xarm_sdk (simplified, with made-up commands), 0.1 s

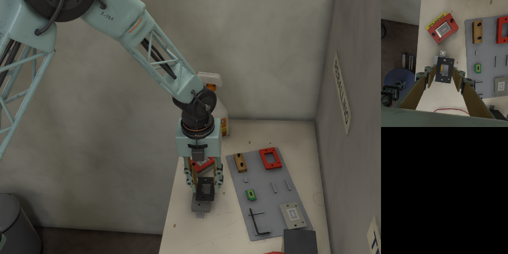R 518 522 74, 2 1 -100, 100 5 2, 55. Camera 691 -274 1059, -18 72 -67, 98 16 -9
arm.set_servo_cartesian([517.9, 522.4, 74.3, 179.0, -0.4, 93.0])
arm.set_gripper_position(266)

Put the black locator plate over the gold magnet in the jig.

arm.set_servo_cartesian([504.2, 518.1, 70.3, 180.1, -0.2, 92.0])
arm.set_gripper_position(251)
